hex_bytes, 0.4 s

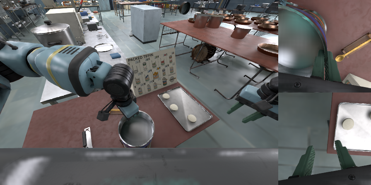R 400 342 178, 0 100 1, -68 0 74, 42. L -54 376 193, 0 100 1, -64 -1 77, 4. Base. Head 0 49. Camera 587, 0 75 66, 100 0 0

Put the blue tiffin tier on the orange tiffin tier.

8008008008008008009D47F87FBA9B800800800FFF800800800800800
